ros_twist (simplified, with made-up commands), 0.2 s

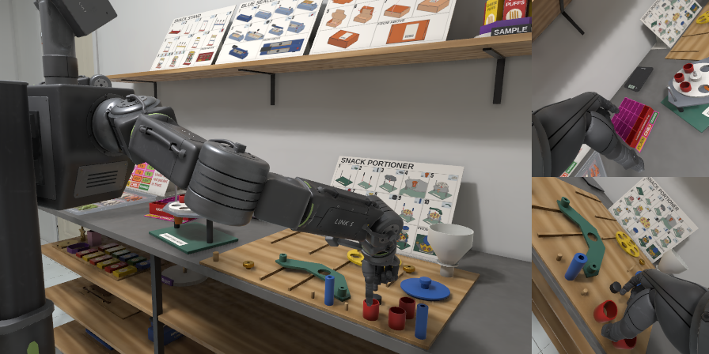R 300 -604 62, 0 0 -100, 99 11 0, 37, tips 13 6 105, 12 73 105, 5 37 62, -8 34 55, -18 32 50. L 503 321 331, 0 0 -100, -92 39 0, 54, tips 13 6 104, 12 -85 105, 5 -36 62, -8 -34 55, -18 -32 50. Base. Camera -448 -795 420, 85 50 -16, 51 -86 1

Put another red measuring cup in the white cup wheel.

right_twist: {linear: {x: 0.000, y: 0.010, z: 0.001}, angular: {x: 0.00, y: 0.00, z: 0.00}}
right_gripper: {position: 0.037}
right_thumb: {thumb_x: 0.000, thumb_y: 0.000, thumb_z: 0.000}
right_index: {index_x: 0.000, index_y: 0.000, index_z: 0.000}
right_middle: {middle_x: 0.000, middle_y: 0.000, middle_z: 0.000}
right_ring: {ring_x: 0.000, ring_y: 0.000, ring_z: 0.000}
right_little: {little_x: 0.000, little_y: 0.000, little_z: 0.000}
left_twist: {linear: {x: 0.000, y: 0.000, z: 0.000}, angular: {x: 0.00, y: 0.00, z: 0.00}}
left_gripper: {position: 0.054}
left_thumb: {thumb_x: 0.000, thumb_y: 0.000, thumb_z: 0.000}
left_index: {index_x: 0.000, index_y: 0.000, index_z: 0.000}
left_middle: {middle_x: 0.000, middle_y: 0.000, middle_z: 0.000}
left_ring: {ring_x: 0.000, ring_y: 0.000, ring_z: 0.000}
left_little: {little_x: 0.000, little_y: 0.000, little_z: 0.000}
cmd_vel: {linear: {x: 0.000, y: 0.000}, angular: {z: 0.00}}
